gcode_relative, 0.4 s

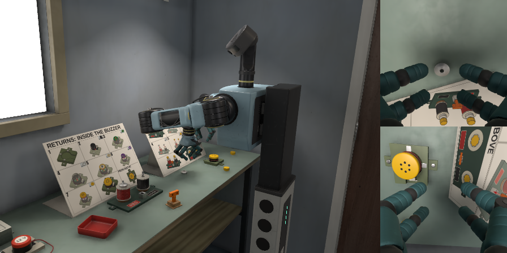R 405 -301 131, 0 0 -100, 100 9 0, 42, tips 19 -29 132, 19 29 131, -19 29 131, -19 -29 131. L 350 -42 84, 0 0 -100, 36 93 0, 31, tips 18 24 109, 19 -24 109, -19 -24 109, -19 24 109. Base. Camera -418 1177 622, 51 -82 -24, -84 -53 3

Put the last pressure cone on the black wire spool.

T1 G91 G1 X0.0 Y-0.3 Z-0.1 A0.0 B0.0 C0.0 S42.1
T2 G91 G1 X25.1 Y-11.6 Z-31.1 A0.0 B0.0 C0.0 S31.7
